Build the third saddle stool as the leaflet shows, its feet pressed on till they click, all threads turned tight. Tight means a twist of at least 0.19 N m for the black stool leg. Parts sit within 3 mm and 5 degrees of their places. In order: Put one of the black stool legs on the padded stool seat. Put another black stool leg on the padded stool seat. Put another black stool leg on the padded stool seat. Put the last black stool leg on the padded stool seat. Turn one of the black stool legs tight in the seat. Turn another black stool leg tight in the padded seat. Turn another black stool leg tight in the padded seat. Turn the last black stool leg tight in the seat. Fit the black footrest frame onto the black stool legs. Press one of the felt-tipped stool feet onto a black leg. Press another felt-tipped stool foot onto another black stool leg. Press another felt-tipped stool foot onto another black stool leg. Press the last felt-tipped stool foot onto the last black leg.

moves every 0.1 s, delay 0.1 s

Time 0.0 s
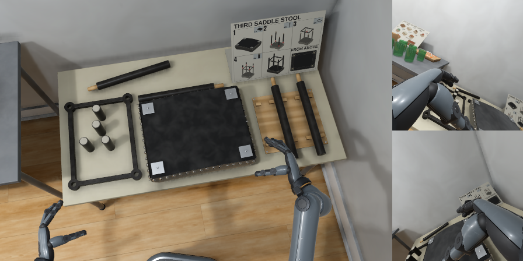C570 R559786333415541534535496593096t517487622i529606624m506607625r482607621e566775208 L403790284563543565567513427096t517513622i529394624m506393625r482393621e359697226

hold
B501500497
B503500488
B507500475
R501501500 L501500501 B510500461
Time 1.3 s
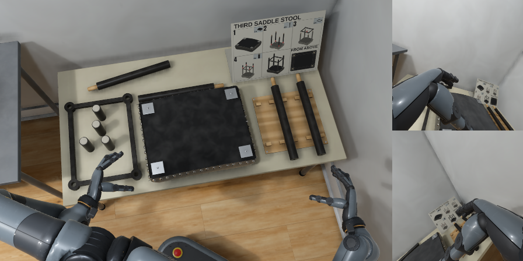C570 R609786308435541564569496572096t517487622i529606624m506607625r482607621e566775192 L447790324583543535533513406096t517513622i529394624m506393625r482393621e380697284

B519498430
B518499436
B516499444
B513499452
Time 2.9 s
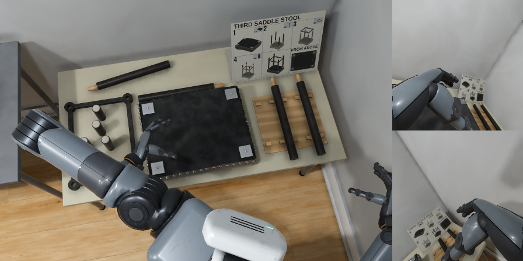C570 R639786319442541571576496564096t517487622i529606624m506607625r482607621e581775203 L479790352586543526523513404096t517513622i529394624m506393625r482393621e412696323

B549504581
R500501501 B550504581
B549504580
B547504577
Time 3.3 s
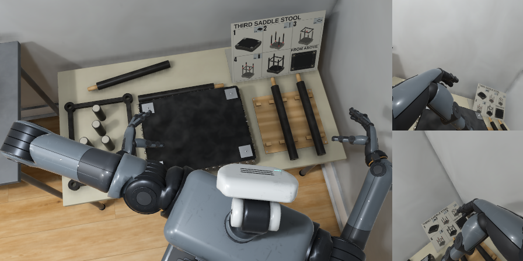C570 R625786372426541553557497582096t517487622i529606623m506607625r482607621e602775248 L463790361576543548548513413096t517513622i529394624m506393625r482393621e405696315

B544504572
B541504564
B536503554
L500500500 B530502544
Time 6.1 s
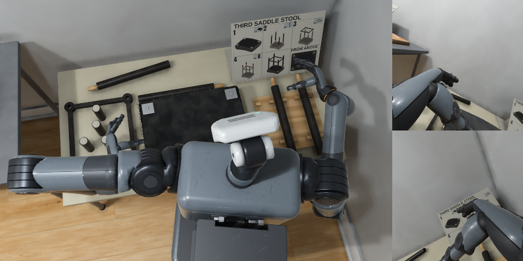C570 R597806420414541530532496595096t517487622i529606623m506607625r482607621e608792296 L444810365560543567570513430096t517513622i529394623m506393625r482393621e401716303

R500520500e500520500 L500520500e500520500
R500519500e500520500 L500520500e500519501
R500520500e500520500 L500520500e500520500
R500520500e500520500 L500519500e500519500
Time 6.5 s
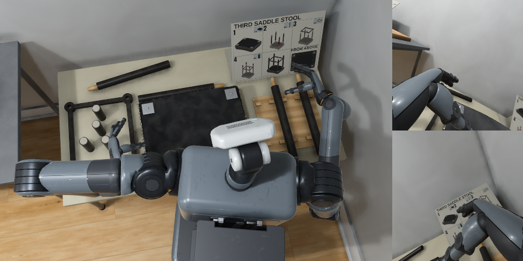C570 R597815420414541530532496595096t517487622i529606623m506607625r482607621e608801296 L444819365560543567570513430096t517513622i529394624m506393625r482393621e401725303

R500520500e500520500 L500520499e500520500
R500519500e500520500 L500519500e500519501
R500519500e500520500 L500519500e500519501
R500520500e500520500 L500520500e500520500
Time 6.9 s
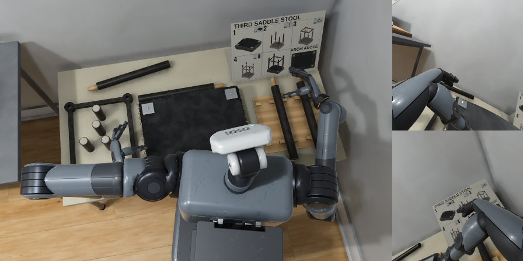C570 R597824420414541530532496595096t517487622i529606623m506607625r482607621e608810296 L444828365560543567570513430096t517513622i529394623m506393625r482393621e401733303

R500520500e500520500 L500520500e500520500
R500520500e500520500 L500520500e500520500
R500520500e500520500 L500520500e500520500
R501520500e500520500 L500520500e500520500
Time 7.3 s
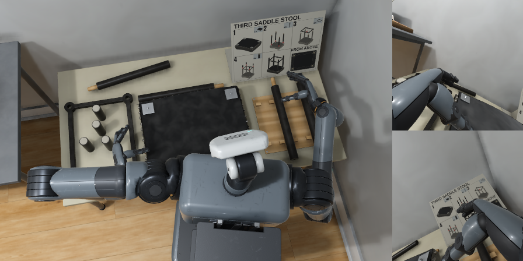C570 R597834420414541530532496595096t517487622i529606623m506607625r482607621e608821296 L444838365560543567570513430096t517513622i529394624m506393625r482393621e401744303

R500518500e501520500 L500517500e500517503
R500513500e501520500 L500513500e501512508
R500508500e501513500 L501508500e501507506
hold
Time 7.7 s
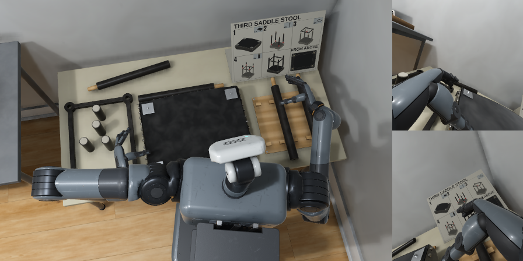C570 R597840420414541530532497595096t517487622i529606623m506607625r482607621e609827296 L443843365560543567570513430096t517513622i529394624m506393625r482393621e401749305

hold
R500500499
hold
hold
R510493497503494494500 L495496498500493491500t500497501i500503501m500504500r500504500e500500503
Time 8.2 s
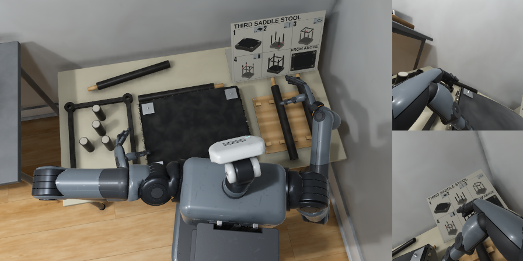C570 R597840420414541530532496595096t517487622i529606623m506607625r482607621e609828296 L444844365560543567570513430096t517513622i529394624m506393625r482393621e401750305

R519484493507488488500 L491490497500485482500t500491502i499509501m500509500r501510500e500497507
R523476491511483482500 L492484504501480474500t500489501i499511501m500512500r501512500e500497506
R521471490514478477500 L494481514502477468500t500489501i499512500m500512500r501512500e501501502
R516467491515476475500 L497480523504475465500t500489500i499511500m500512500r501512500e500506498
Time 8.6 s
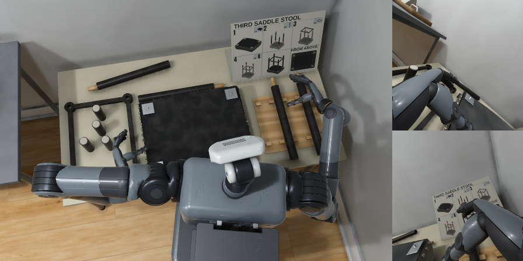C570 R605833417419556520510480598096t517487622i529606623m506607625r482607621e621823299 L440838367553526581585489448082t517503624i528405625m506404625r483404621e401749307

R512467491515475475500 L500481529506476464500t500489500i499511500m500512500r501512500
R509467492515475475500 L503483535509477464500t500489500i499511500m500512500r501511500
R506468492515476475500 L506485538510478464500t500491500i500504500m500505500r500505500
R503468491515476475500 L508487540512479464500t500497500i500504500m500504500r500503500e504556474
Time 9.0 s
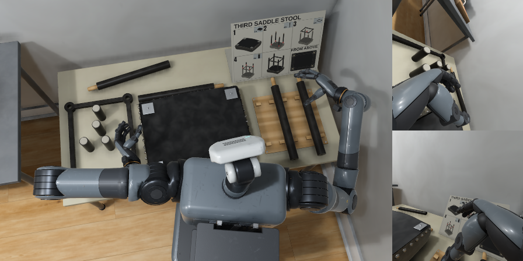C570 R610819412441580509464464586096t517487622i529606623m506607625r482607621e633814306 L440829381525494597581447475054t517490624i527419625m506419625r484419621e401759302

R502470491514476475500 L509488541513479464500t500498500
R501471492514475475500 L511491542514480464500i500503500
R500472493515475475500 L513493543515481465500t500491499i500506499m500503499
R499474493515476475500 L514495543516480465500t500499500i500501500m500501500
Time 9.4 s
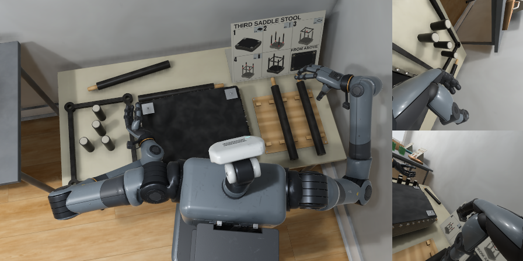C570 R612806409472595512423470557096t517487622i529606623m506607625r482607621e641804312 L443824399484470594548414481048t517486624i526422625m506421625r484420621e408791298

R498476493514477476500 L515496543517480465500i500498500m500499500
R498481493513479478500 L517499542518481466500
R498486494511481481500 L518501541518480466500m500499500
R498491496509484484500 L518502540518480467500
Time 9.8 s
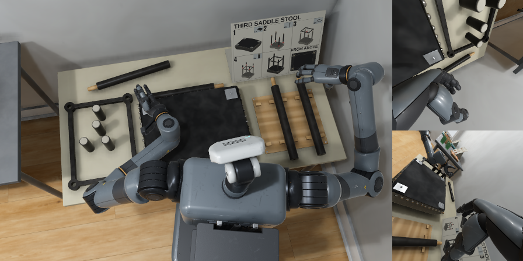C570 R612797406500596528403493523096t517487622i529606623m506607625r482607621e645797316 L449822417441468574508407465048t517485624i526421625m506421624r484420621e429818312

R499494498507488488500 L518504539519480467500
R500497499504494493500 L519507536519479467500
R500499499501498498500 L519508534518478466500
R500501500 L519510532517478467500
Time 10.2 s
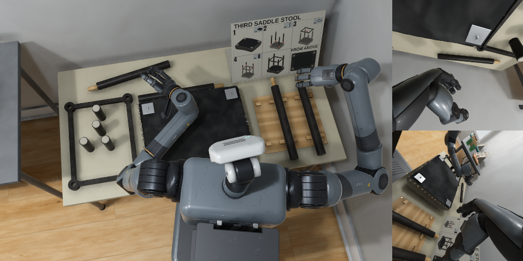C570 R612795406510592537401507509096t517487622i529606623m506607625r482607621e646794316 L455825431413485547483421442048t517485624i526421625m506421624r484420621e447826326

L519513529516478467500e540497535
L518516525515477466500e526491534
L517518522514477466500e515488531
L518522518513476466500e507487527
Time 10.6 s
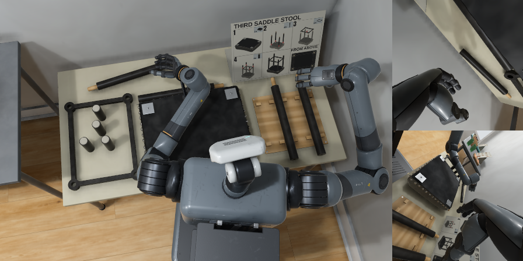C570 R612795406509593537401507509096t517487622i529606623m506607625r482607621e646794317 L463831442404525514474449418048t517486624i526421625m506421624r484420621e465825342

L518525514511475465500e504489520
L516528508509476464500e499492512
L516532502507476464500e496497504
L515536496505476464500e498503496
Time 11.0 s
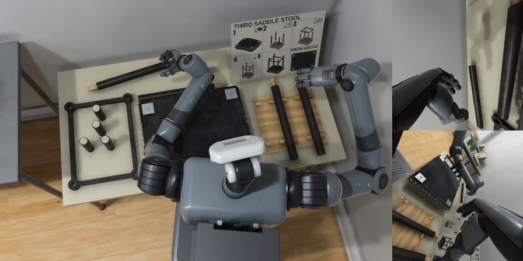C570 R612795406509593537401507509096t517487622i529606623m506607625r482607621e646794317 L473846448434574487492476403048t517486624i526421625m506421624r484420621e467820352

L513538492502477465500e497507489
L510537489500481469500e497508486
L506534488498484473500e492507486
L503528491498488478500e493505489
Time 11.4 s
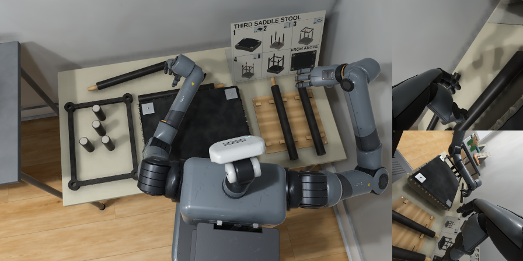C570 R612795406509593537401507509096t517487622i529606623m506607625r482607621e646794317 L479861444477594475510477403048t517486624i526421625m506421624r484420621e466822348

L500520496498491484500
L500512498499495491500
L500506499
L500502499
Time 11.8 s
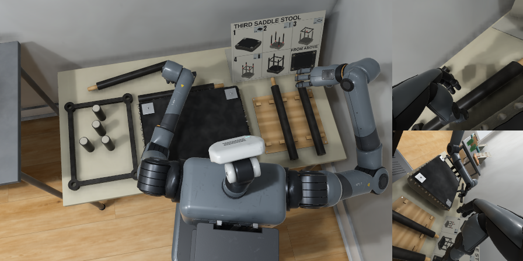C570 R612795406509593537401507509096t517487622i529606623m506607625r482607621e646794317 L481870441506595471517470406048t517486624i526421625m506421624r484420621e465824345

L500501499
hold
hold
hold
